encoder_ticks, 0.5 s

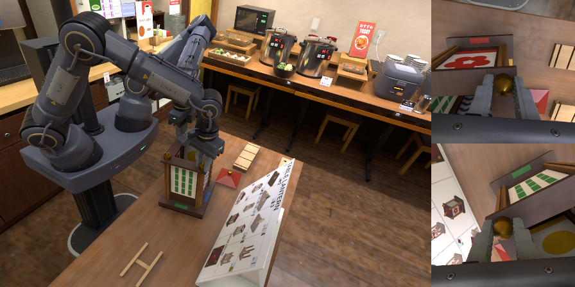R joints -39 45 -18 81 -6 64 129, 497 -8 250, 0 0 -100, -98 20 0, 24. L joints 24 38 68 117 -51 74 -106, 350 89 249, -1 0 -100, -6 100 0, 24. Torso joints 584. Base. Camera 733 -510 772, -30 74 -61, 89 45 11
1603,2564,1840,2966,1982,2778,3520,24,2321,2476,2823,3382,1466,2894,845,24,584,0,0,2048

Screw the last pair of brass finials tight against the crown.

1601,2564,1836,2968,1986,2777,3535,36,2325,2478,2827,3385,1462,2894,827,36,584,0,0,2048
